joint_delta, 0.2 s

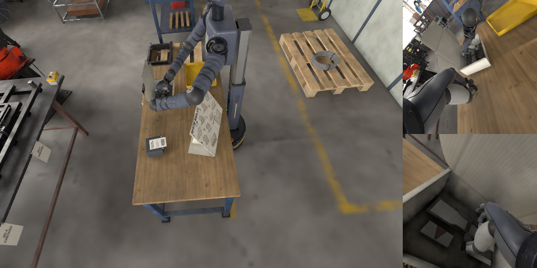R joints 33 12 -70 84 0 -73 72, 508 10 23, 0 0 -100, 100 -3 0, 22, tips 17 21 106, 17 72 107, 6 44 74, -10 40 66, -21 39 60. L joints 93 66 -123 93 -47 42 102, 476 315 167, 0 0 -100, -23 97 0, 0, tips 34 -65 101, 20 -42 63, 5 -41 64, -10 -37 59, -22 -38 54. Torso joints 822. Base. Camera 185 1219 1280, 2 -53 -85, -100 6 -6

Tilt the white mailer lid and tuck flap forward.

R524512513571530432482501t500499500i500500500m500500499r500500500l500500500 Lt500500500i500500500m500500500r500500500l500501501
